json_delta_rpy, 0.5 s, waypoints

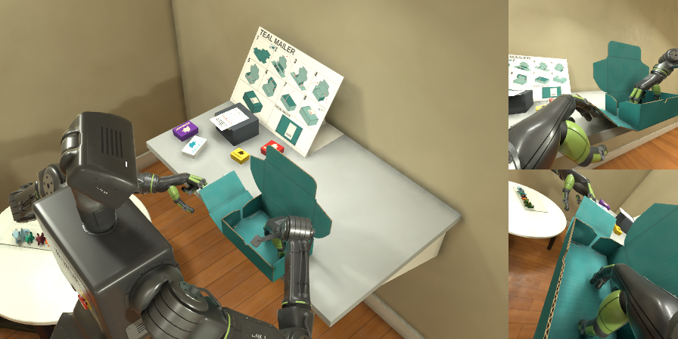R 462 -22 817, 1 0 -100, 35 94 0, 65, tips 14 7 124, 24 87 125, 6 85 125, -10 40 65, -21 40 59. L 384 248 837, 28 -76 -59, -86 8 -51, 52, tips 15 -14 124, 24 -80 125, 7 -80 125, -10 -40 67, -21 -39 60. Base. Camera -168 -710 2047, 45 55 -70, 77 -64 -1

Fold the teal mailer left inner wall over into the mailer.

{"right": {"position": {"x": -2.3, "y": -2.3, "z": -11.4}, "rotation": {"roll": 0.4, "pitch": 0.4, "yaw": 0.0}, "thumb": {"thumb_x": 1.3, "thumb_y": 0.1, "thumb_z": 0.4}, "index": {"index_x": 0.0, "index_y": 0.2, "index_z": 0.0}, "middle": {"middle_x": 0.0, "middle_y": 1.2, "middle_z": -0.1}, "ring": {"ring_x": 0.0, "ring_y": 0.0, "ring_z": 0.1}, "little": {"little_x": -0.5, "little_y": -0.7, "little_z": -0.8}}, "left": {"position": {"x": 8.1, "y": -7.8, "z": 15.1}, "rotation": {"roll": 7.6, "pitch": -10.6, "yaw": -17.8}, "thumb": {"thumb_x": 0.1, "thumb_y": 1.0, "thumb_z": 0.2}, "index": {"index_x": -0.5, "index_y": -0.5, "index_z": 0.0}, "middle": {"middle_x": 0.0, "middle_y": -0.2, "middle_z": 0.0}, "little": {"little_x": 0.2, "little_y": 0.0, "little_z": 0.1}}, "base": {"forward": -0.2, "left": 0.0, "turn_left": 0.0}}
